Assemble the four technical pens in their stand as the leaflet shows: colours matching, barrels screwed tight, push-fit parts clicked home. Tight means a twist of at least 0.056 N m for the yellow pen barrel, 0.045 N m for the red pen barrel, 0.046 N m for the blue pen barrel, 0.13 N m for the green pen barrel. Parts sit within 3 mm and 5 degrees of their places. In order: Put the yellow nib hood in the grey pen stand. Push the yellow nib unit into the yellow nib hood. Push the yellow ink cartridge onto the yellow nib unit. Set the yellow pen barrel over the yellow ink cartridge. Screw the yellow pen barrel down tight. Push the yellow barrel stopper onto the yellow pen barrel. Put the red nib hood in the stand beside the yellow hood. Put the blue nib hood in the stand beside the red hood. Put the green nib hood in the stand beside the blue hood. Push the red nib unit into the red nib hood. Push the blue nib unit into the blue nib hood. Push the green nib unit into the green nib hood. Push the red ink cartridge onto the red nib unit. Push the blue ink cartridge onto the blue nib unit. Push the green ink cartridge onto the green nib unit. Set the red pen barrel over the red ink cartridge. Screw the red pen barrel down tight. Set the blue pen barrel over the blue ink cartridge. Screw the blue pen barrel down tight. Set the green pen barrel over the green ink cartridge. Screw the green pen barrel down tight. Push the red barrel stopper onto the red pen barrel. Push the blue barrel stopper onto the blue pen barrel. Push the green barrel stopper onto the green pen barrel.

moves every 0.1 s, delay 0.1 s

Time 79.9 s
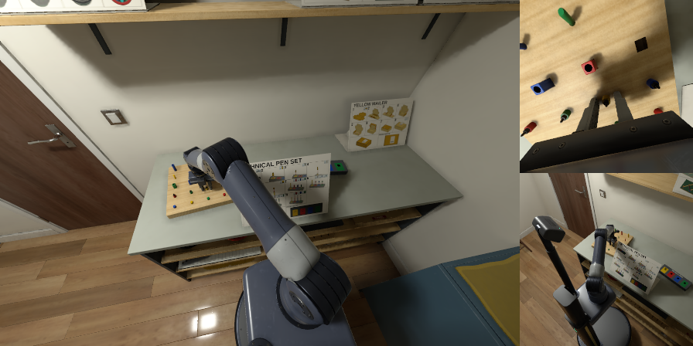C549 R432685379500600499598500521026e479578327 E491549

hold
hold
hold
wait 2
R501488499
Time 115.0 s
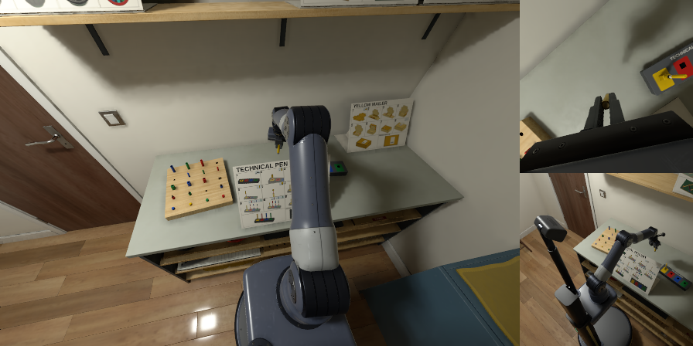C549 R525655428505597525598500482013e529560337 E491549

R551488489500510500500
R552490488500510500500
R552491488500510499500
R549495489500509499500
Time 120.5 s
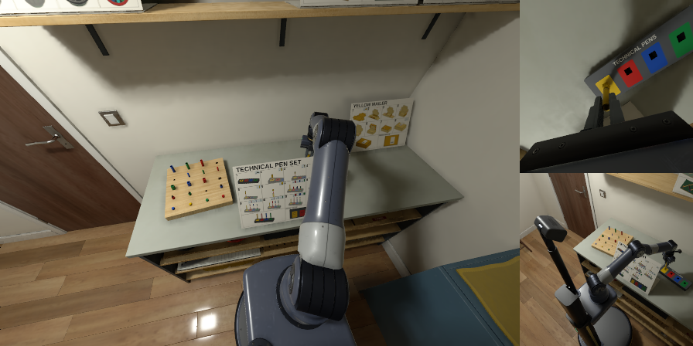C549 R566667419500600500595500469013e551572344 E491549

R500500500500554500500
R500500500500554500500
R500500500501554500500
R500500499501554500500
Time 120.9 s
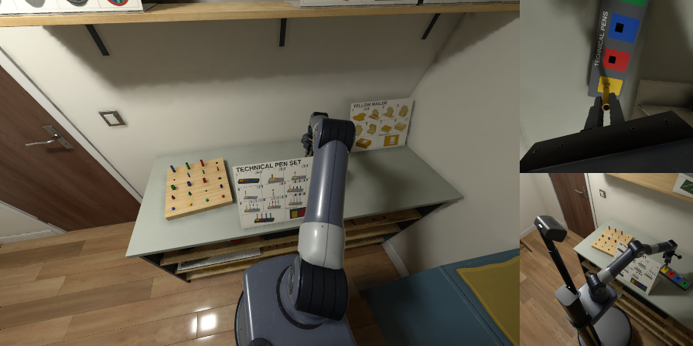C549 R566667419500600499545499411013e551573344 E491549

R500499499501554500500
R500499500501554500500
R501499500501554500500
R501499500501554499500
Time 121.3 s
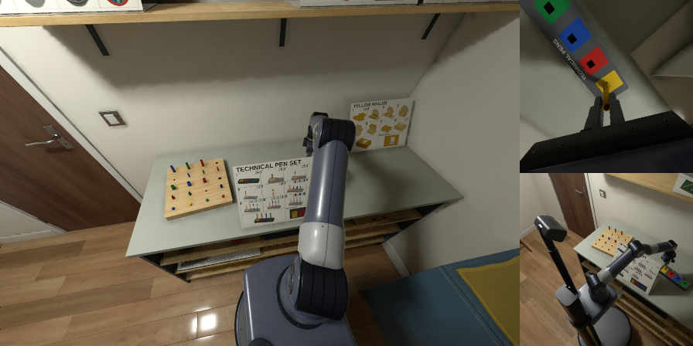C549 R565667419500600499465499406013e551573344 E491549

R500499500501554499500
R500499500501553499500
R500499500502554500500
R501499500502541500500
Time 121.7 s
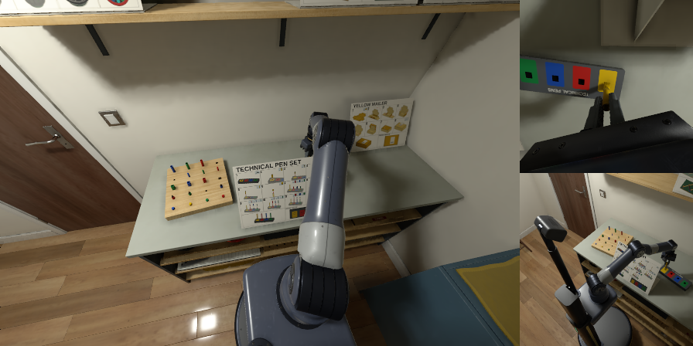C549 R565667419500600499407500462013e550573344 E491549

R501499500501520500500
hold
hold
R500500499501500499510
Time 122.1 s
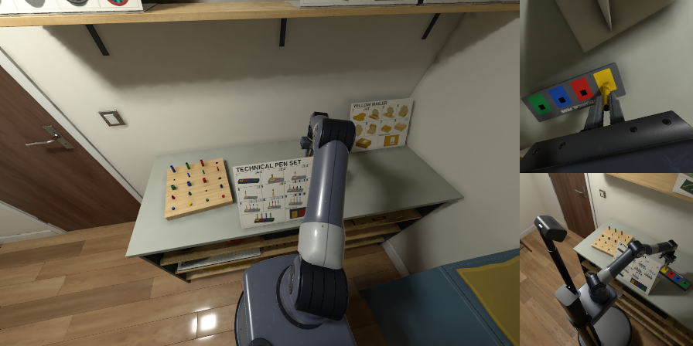C549 R566667419499600499400499499013e551573344 E491549

hold
hold
hold
R500499499500496500500
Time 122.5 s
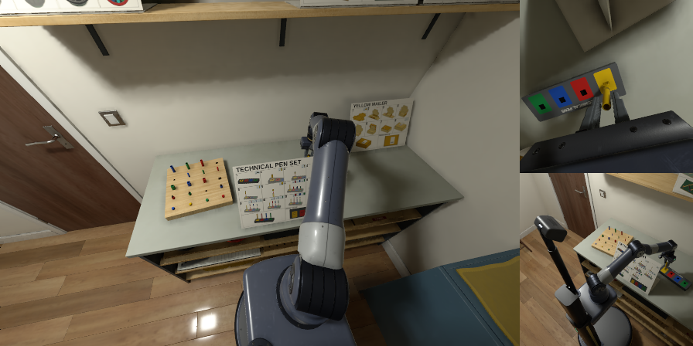C549 R566667419500600500400500499023e550572344 E491549

R500498499500478500500
R500499499500459500500
R500499499500451500500
R500499499500449500500
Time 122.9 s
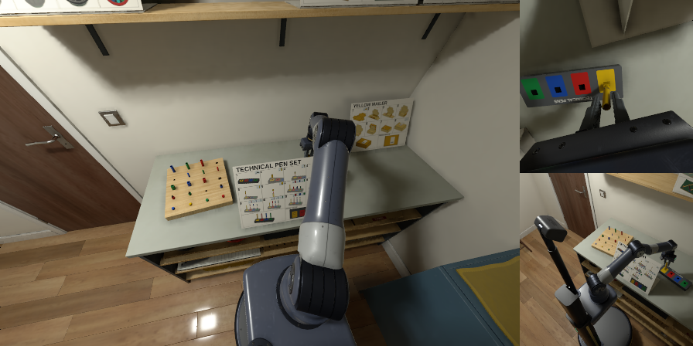C549 R566667419500600500403500476023e550572344 E491549

R500499499500449500500
R500499499500449500500
R500500499499449500500
R500500499499449500500
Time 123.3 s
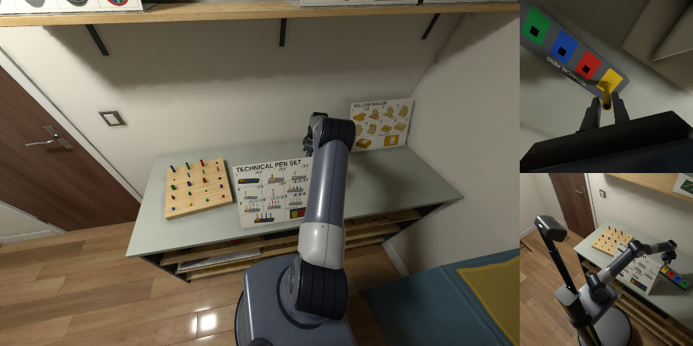C549 R566667419500600500447500415023e550572343 E491549

R500499499500449500500
R500498499500449500500
R500499499500449500500
R500500499500449500500
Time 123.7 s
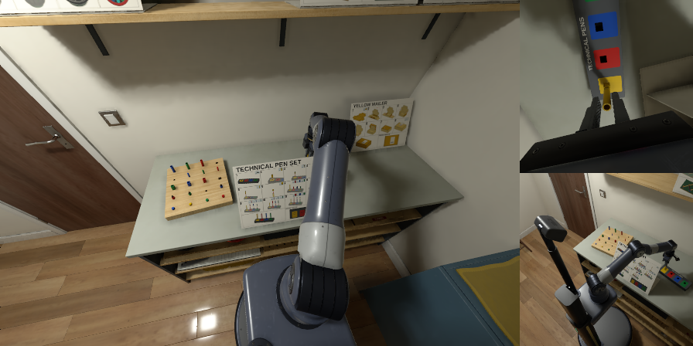C549 R566667419500600500532500405023e550572344 E491549

R500499499500449500500
R500499499500449500500
R500499499500448500500
R500499499499449499500
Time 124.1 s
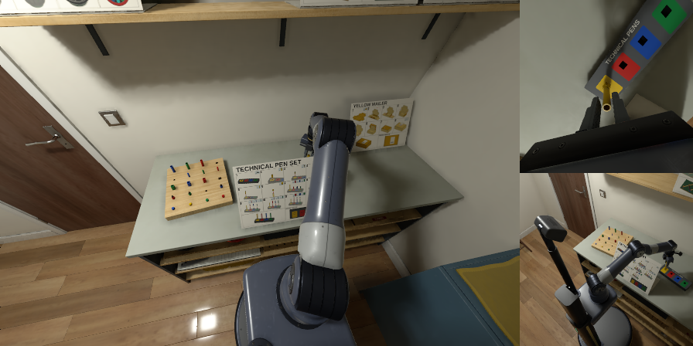C549 R566667419500600500584500446023e551572343 E491549

R500499499499449499500
R500500499500449500500
R501499499500449500500
R500499499500449500500
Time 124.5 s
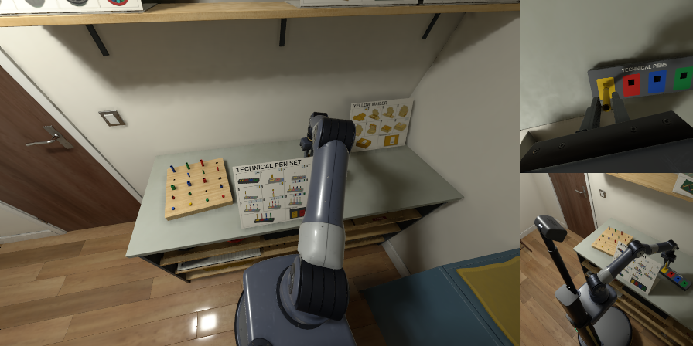C549 R566667419500600500595500531023e551572344 E491549

R500499499500449500500
R500499499500449500500
R500499499500449499500
R500500499500449499500
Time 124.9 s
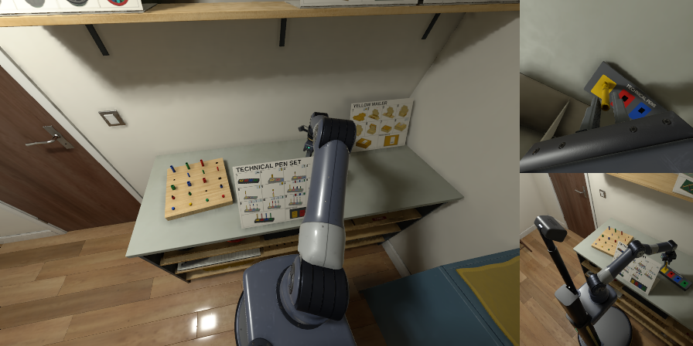C549 R566667419500600500545500589023e551572343 E491549

R500499499499449500500
R500499499499449500500
R500499499500449500500
R500499499500449500500
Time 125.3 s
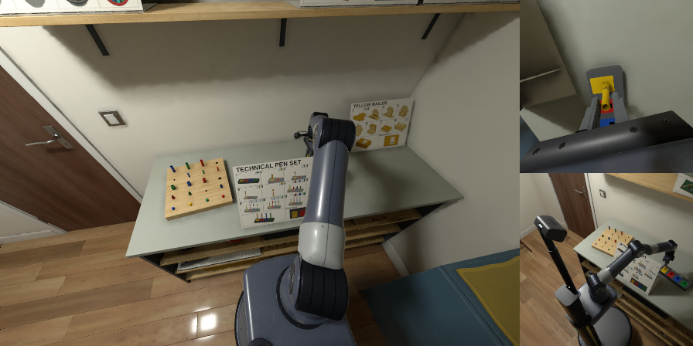C549 R566667419500600500470500595023e551572344 E491549

R500499499500448500500
R500500499500452500500
R500499499500471500500
hold
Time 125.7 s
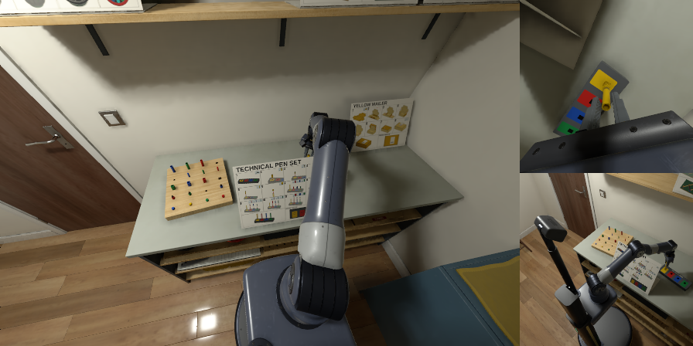C549 R566667419500600500416500555023e551572344 E491549

hold
R500499500500500500477
hold
hold
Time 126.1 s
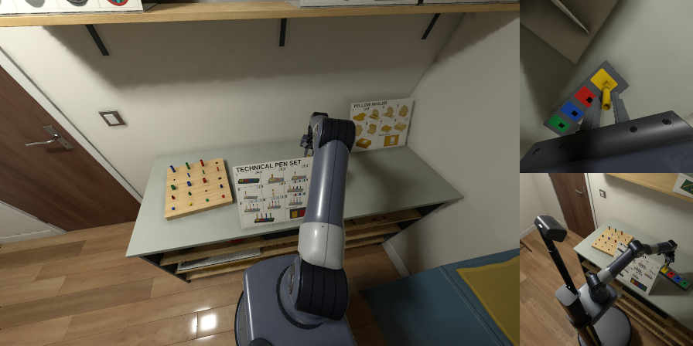C549 R566667419500600500408500540019e551572344 E491549

hold
R500499499501502500500
R500500499501508500500
R500501499500517500500
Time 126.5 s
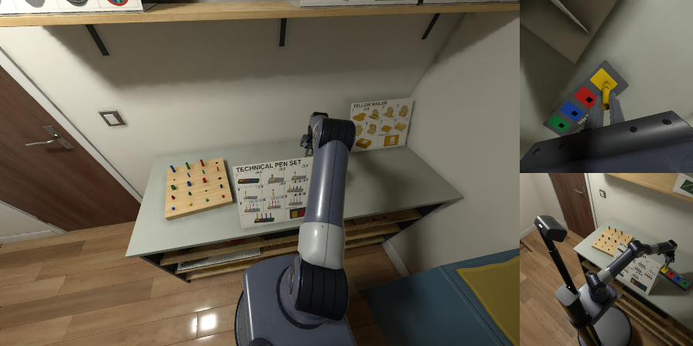C549 R566667419500600500409500541013e551572344 E491549

R500501499500532500500
R500500499500546500500
R500500499501552500500
R500500499501554500500
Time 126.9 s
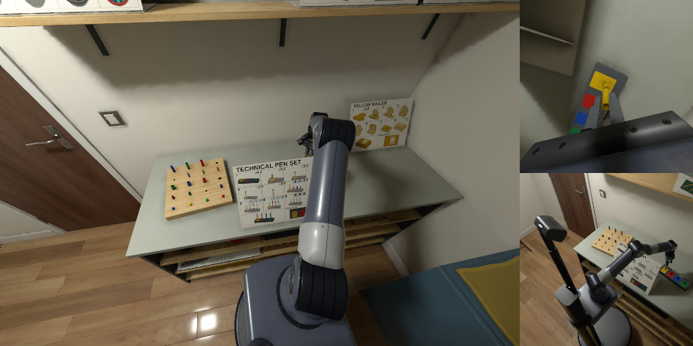C549 R566667419500600500437500577013e551573344 E491549

R500500499501554500500
R500500499501553500500
R500500500501554500500
R500500500501554500500
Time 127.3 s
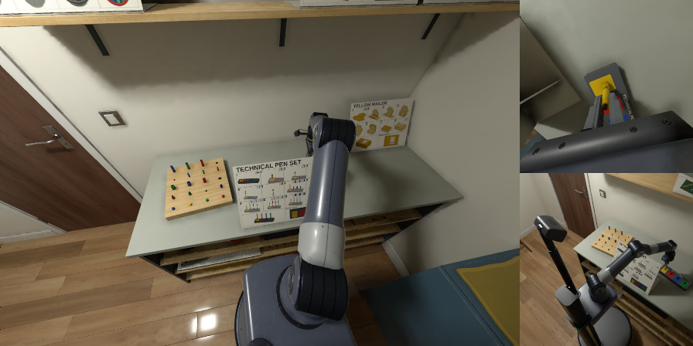C549 R566667419500600500513500599013e550572344 E491549

R500500500501553500500
R500500500501553500500
R500500500501553500500
R500500500502554500500
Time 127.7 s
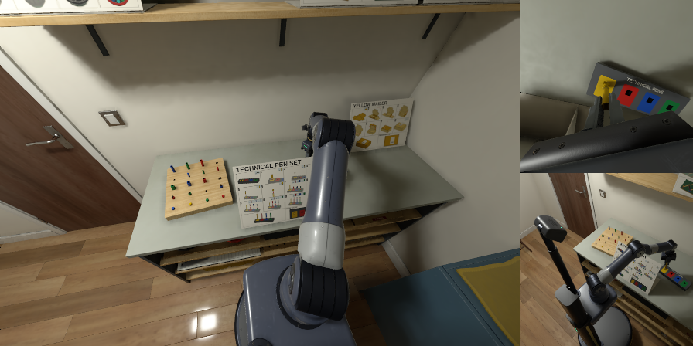C549 R566667419500600499581500558013e550573344 E491549

R501500500502554500500
R501500501502554500500
R501500501501554500500
R501500501501554500500
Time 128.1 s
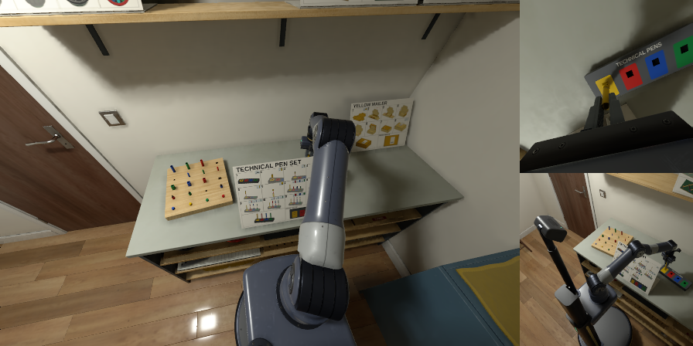C549 R565667419500600499598500481013e551573344 E491549

R501500500502553499500
R501500500502553499500
R501500500501554499500
R501500500501553499500
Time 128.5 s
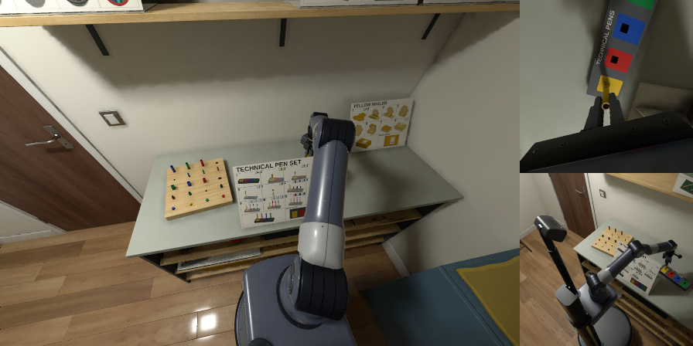C549 R565667419499600499552500415013e551573344 E491549

R501500500501553499500
R502500499501553499500
R502500499501554499500
R501500499501554499500
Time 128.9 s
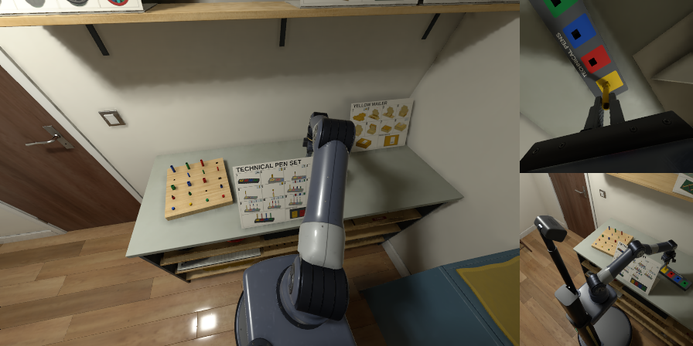C549 R565667419499600500474499403013e551573344 E491549

R501500499501553499500
R501500499500553499500
R501500499500553500500
R501500499500550500500
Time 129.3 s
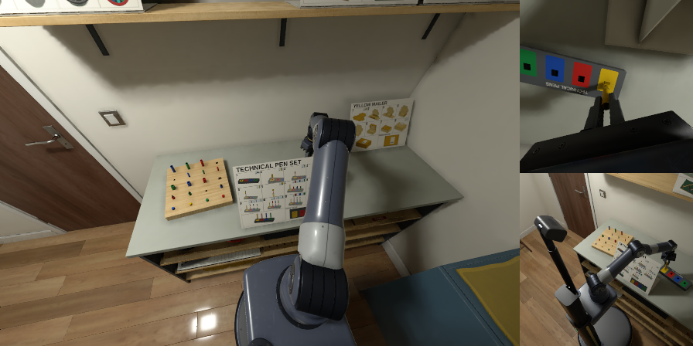C549 R565667419500600500412500453013e551573344 E491549

R501500499500531499500
R500500499500510499500
hold
hold
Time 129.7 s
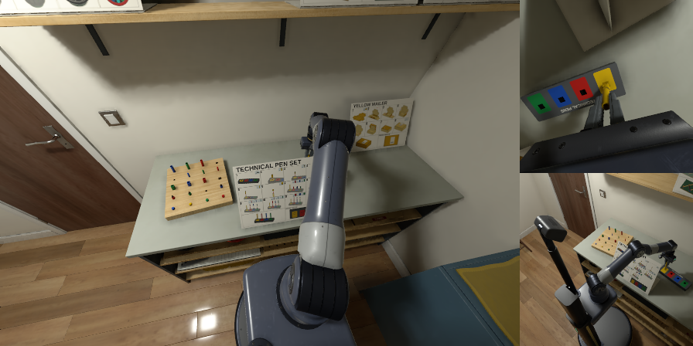C549 R566667420500600500400500499013e551573344 E491549

R501500499500500500510
hold
hold
hold
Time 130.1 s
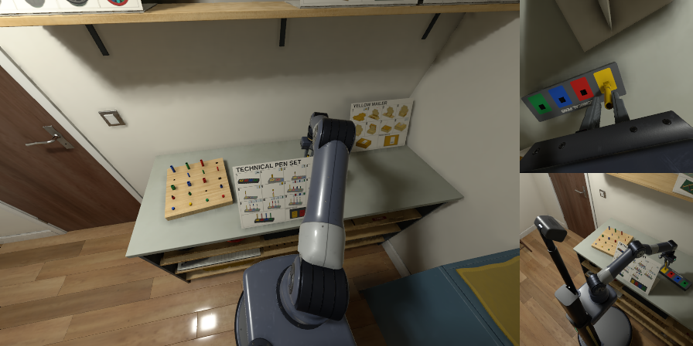C549 R566667420500600500400500500023e551573344 E491549

R499500499500488500500
R500500499500467500500
R500500499500453500500
R500499499500449500500
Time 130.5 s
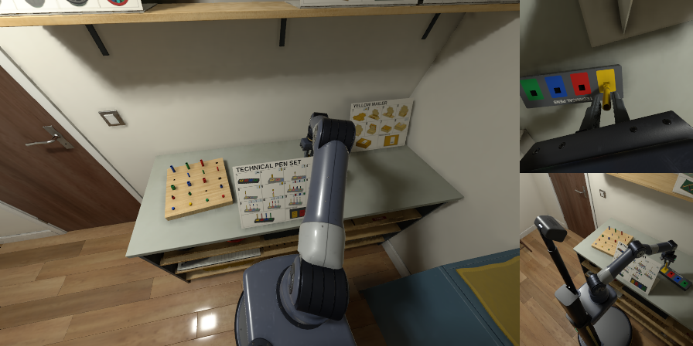C549 R566667419500600500405500468023e551573344 E491549

R500498499500448500500
R500498499500449500500
R500499499500449500500
R500499499500449500500
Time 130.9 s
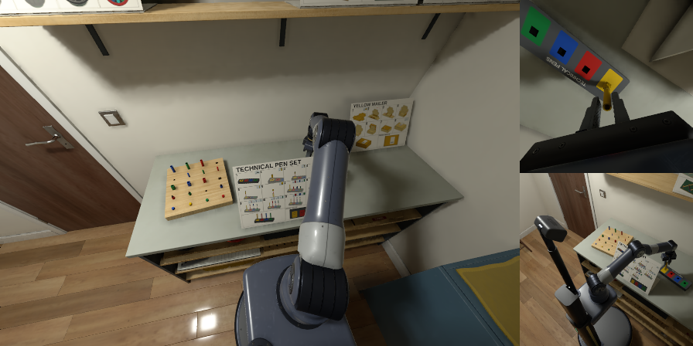C549 R566667419500600500447500415023e551573344 E491549

R500499499500449500500
R500499499500449500500
R500499499500449500500
R500499499500449500500
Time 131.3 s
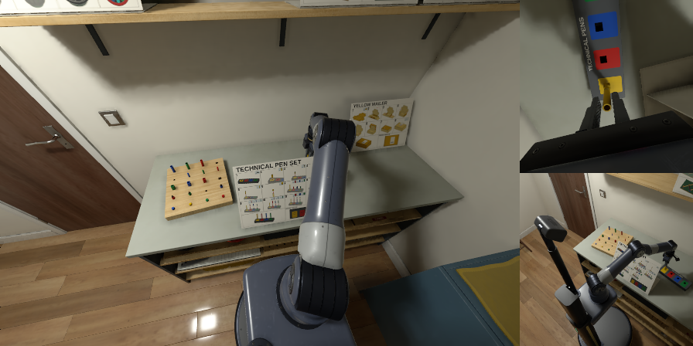C549 R566667419500600500532500405023e551572344 E491549

R500500499500449500500
R500500499500449499500
R500499499499449499500
R499499499499449500500
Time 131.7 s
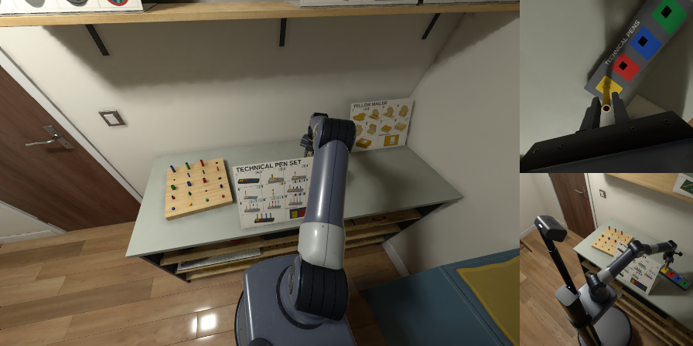C549 R566667419500600500589500455023e551572344 E491549

R500500499500449500500
R500499499500448500500
R500498499500449500500
R500499499500449500500
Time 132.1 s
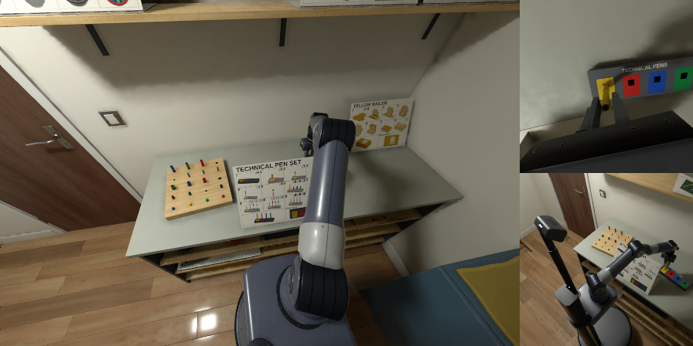C549 R566667419500600500595500531023e551572344 E491549

R500499499500449499500
R500500499500449499500
R500499499499449500500
R500499499499449500500
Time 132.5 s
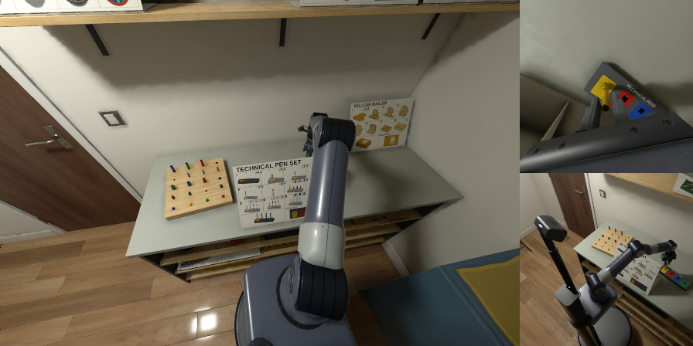C549 R566667419500600501554499584023e550572344 E491549

R500499499500449500500
R500499499500449500500
R500499499500449500500
R500500499500449500500
